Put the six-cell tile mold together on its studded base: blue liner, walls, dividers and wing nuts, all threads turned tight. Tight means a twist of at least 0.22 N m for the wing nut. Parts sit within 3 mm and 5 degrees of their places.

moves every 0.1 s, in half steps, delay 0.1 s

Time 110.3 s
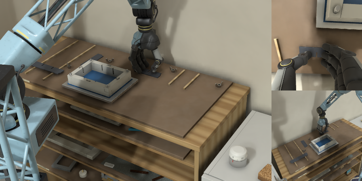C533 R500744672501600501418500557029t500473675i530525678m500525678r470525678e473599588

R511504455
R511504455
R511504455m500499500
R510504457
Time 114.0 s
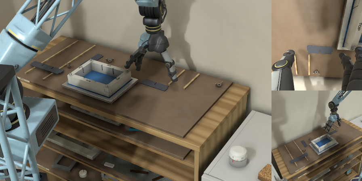C533 R507730641501600500418501557151t500413678i530620660m500588679r470620661e473580566

R499496501t500499498m500499499
R496476501t500504499m500495499
R488456505500498500500t500508500m500492500
R465462515500486500500t500509500m500491500
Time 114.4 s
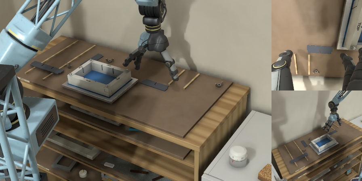C533 R507729641501600500418501557152t500410676i530624657m500587678r470624657e473579565

R437482526499474501500t500510500m500490500
R417498536499468501500t500509500m500490500e485496516
R407502540499466501500t500508500m500490500
R406506538500464500500t500506500m500490500
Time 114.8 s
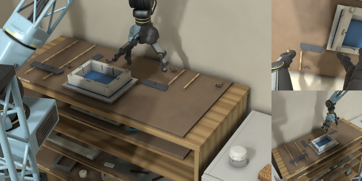C533 R495724647501600500410501544130t500422676i530625656m500575678r470625657e469576566

R405506541500464500500t500506500m500489500
R405504541500466503500t500507499m500489499
R404506539500466503500t500508499m500489500
R407506540500466503500t500508499m500489500
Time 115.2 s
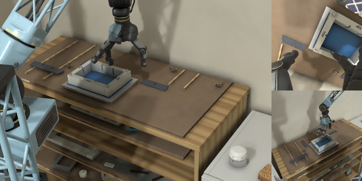C533 R475725655500600499402500519109t500429677i530625656m500562678r470625657e464576572

R405504541500464500500t500508500m500489500
R407504540500464500500t500508500m500488496
R406506538500466503500t500509500m500488490
R407506540500466503500t500510500m500489486
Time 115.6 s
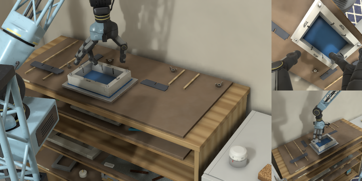C533 R455726664500600499400500493087t500438676i530625656m500548677r470625657e458577580

R407506540500466500500t500510500m500496493e482518540
R405504541500464500500t500509498m500496492e479520540
R406506538500464503500t500510493
R407506540500466503500t500511488
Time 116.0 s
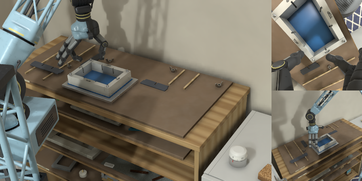C533 R435727672500600499405500468065t500449676i530625656m500537665r470625657e454581589

R405504541501466501500t500511485m500499498
R404504539501466501500t500508493i500500501m500497498r500499501
R406506538501464501500t500505502i500498503m500491496r500496504
R407506540500464500500t500497502i500500501m500501500r500501500
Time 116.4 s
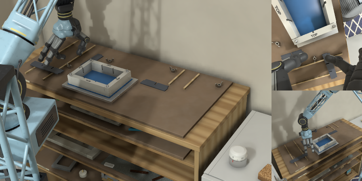C533 R415728680499600498417498445048t500463662i530625656m500534660r470624657e448586598

R407506540500466500500t500500495r500501499
R411506538501466501500t500499494
R420510533500468503500t500500497r500501499e478538541
R439528525500476503500t500500499
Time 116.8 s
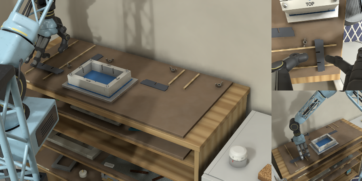C533 R396729689499600498434498425047t500464659i530624657m500534660r470622659e440592608

R459544517501486501500
R478534509
Rr500503497
hold
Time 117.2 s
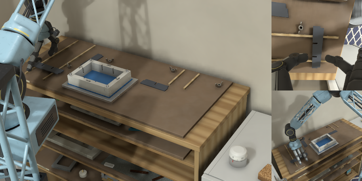C533 R386736693499600498443497418048t500463658i530625657m500535660r470623659e437600615

hold
hold
R497526500
R497548500
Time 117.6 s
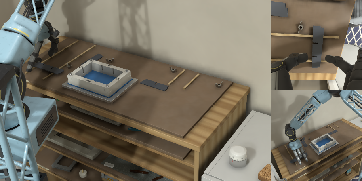C533 R386736693499600498443498418048t500463658i530625657m500535660r470622659e437599615

R496552501
R497538500
R499526499
R500522500
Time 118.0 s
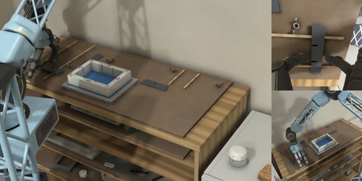C533 R385745693499600498443497418048t500463658i530625657m500535660r470622659e436605618

R500514500
hold
hold
Rt500501500m500498500r500502498
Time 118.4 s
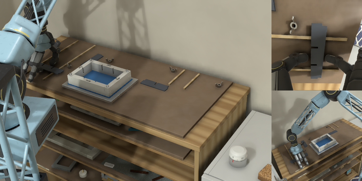C533 R385748693499600498443498418048t500463658i530625657m500535660r470622659e435606619

Rt500505500m500495500
Rt500508499m500491500
Rt500510499m500494500r500503497
Rt500506500m500495500
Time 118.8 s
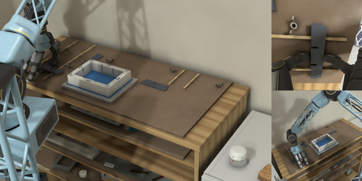C533 R385748693499600498443498418037t500468658i530625657m500529660r470621660e435606619

Rt500501500m500499500
Rt500499500i500499501m500497499r500503497
Rt500500499i500495504m500494498r500500499
Ri500493506m500495498r500498501
Rt500503499i500493506m500495499r500498502
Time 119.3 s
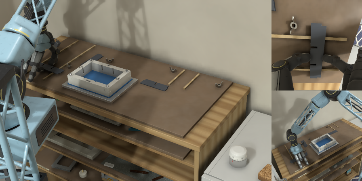C533 R385748693499600498443498418033t500470658i530623658m500527660r470619662e435606619

Ri500492506
Rr500501499
Rm500495499
R500496500t500504499i500496503
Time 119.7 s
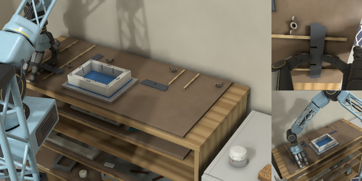C533 R385748693499600498443498418032t500470658i530614666m500525660r470615665e435606619

R500466500i500495503
R501434499500502500500
R509416495500504500500
R522418489499510499500e514450461
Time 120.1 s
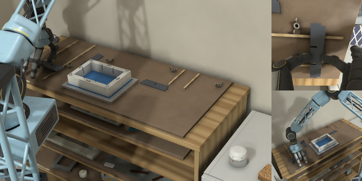C533 R385742693499600498443498418029t500472658i530608669m500524660r470612668e436602617

R545442479499532499500e518450457
R567468467500556500500e520450456
R580486461500568500500e521452455
R586492459500570500500e520456453
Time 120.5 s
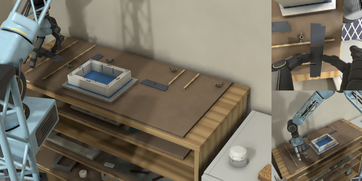C533 R394729688499600499426498433029t500472658i530608669m500524660r470612668e439591608

R589494459500570500500e517458453
R590492457500570500500e516460454
R590490457500568500500
R589492456499568499500
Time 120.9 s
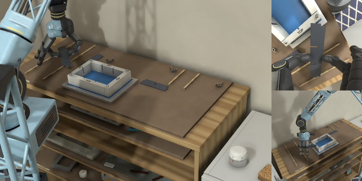C533 R412727680498600500402498479029t500472658i530608669m500524660r470612668e442582598

R589492456499568499500
R588492457499568501500
R589492456499568501500
R583494461500562500500
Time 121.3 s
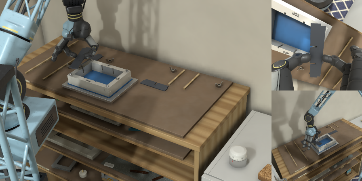C533 R431726670498600501404498529029t500472658i530608669m500524660r470612668e444574589

R551496476500540500500
R516498491
hold
hold
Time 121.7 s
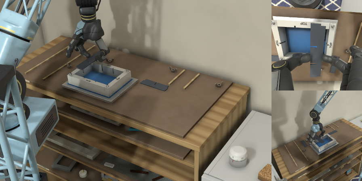C533 R443725665497600502418497557029t500472658i530608669m500524660r470612668e446571584

hold
R495516488
R490534477
R487540474503500500500
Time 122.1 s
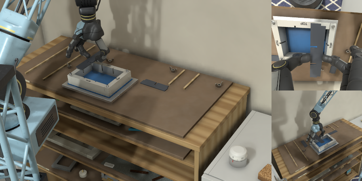C533 R442726664498600502418497556029t500472658i530608669m500524660r470612668e446572585

R490534480
R495528488
R499522496r500503498
R500512500t500501500m500499500r500501499
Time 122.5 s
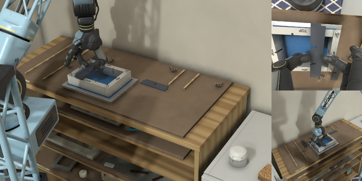C533 R440734660498600503418496556029t500472658i530608669m500524660r470612668e445573587

Rt500499500m500501500r500501500
R500500500
Rt500498500m500501500r500499501
Rt500498500m500502500
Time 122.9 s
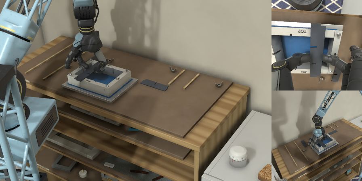C533 R440735660498600503418496556030t500471658i530608669m500525660r470613667e446574588

Rt500496500m500504500
Rt500493500i500506496m500508500r500505496
Ri500511492m500508500r500509493
Ri500513491
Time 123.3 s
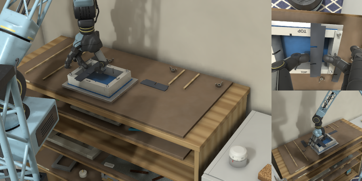C533 R440735660497600503418496556041t500467658i530610668m500530660r470613666e446574588

Ri500510492r500508493
Ri500506495r500505495
Ri500503497r500504496
Ri500503498r500505496
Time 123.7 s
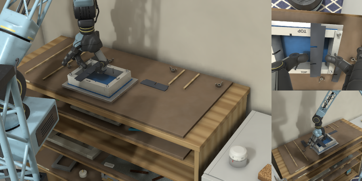C533 R440735660497600503418496556048t500464658i530622659m500534660r470620661e446574588

hold
R500500500500500503500
R499496499508500515500e534502475
R500492494517500525500e561504454
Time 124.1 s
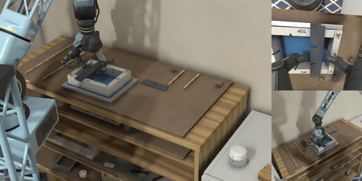C533 R440735660496600503417495556048t500464658i530625657m500535660r470624657e446574588

R502490490521500530500t500501500m500499500e580508440
R501494492521500532500t500504500m500495500e590520436
R501498492521500532500t500507500m500492500e597534435
R503500492521502532500t500510500m500490500e603544430
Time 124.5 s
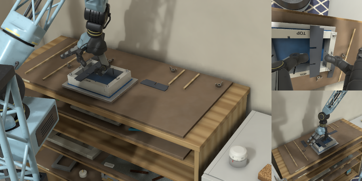C533 R440734659476596517421470554043t500465658i530625657m500532660r470625657e460576577

R505500490519500531500t500506500m500495500e608556426
R505504490522500531500t500504500m500495500e610570425
R505506490522500531500t500502500e610582419
R506508489521500532500t500502500e612600412
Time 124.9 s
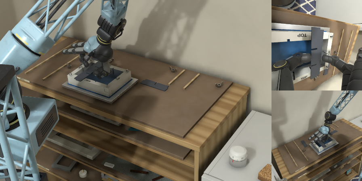C533 R440734657457585530430447548028t500472658i530625657m500524660r470625657e480586563

R509508489522500534500t500499499m500498499e605610410
R509508489521502532500t500501499i500498501m500495498r500498502e589610416
R505504493516502521500t500502500i500500499m500500499r500500499e556576443
R500502497508500509500t500502500i500499500m500499500r500499500
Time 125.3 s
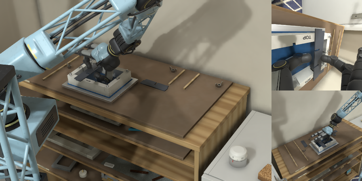C533 R442735655440569541444427540024t500473658i530623658m500520659r470624657e500606546

Ri500502499m500502501r500501499
Rr500503497
Rr500503497
R497504503r500505496
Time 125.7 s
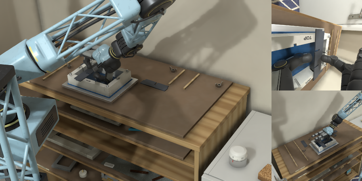C533 R441735655439567542445426538024t500475658i530625656m500522660r470621660e503611543

R493510504499502501500r500503497
R493512504
R491510502r500504496
R490508504
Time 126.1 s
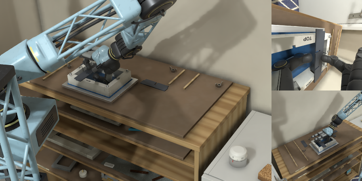C533 R441737656439567543446426539023t500476657i530624658m500522660r470620661e504612544

R488506508r500505496
R487504509r500505496
R487504509t500498502
R487504509r500501499
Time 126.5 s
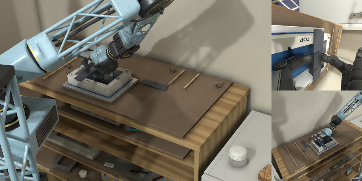C533 R439737657439567542445426539022t500477657i530624658m500522660r470624658e503611546

R488504508t500497502r500501499
R491504505
Rr500502498
R496498501t500496502
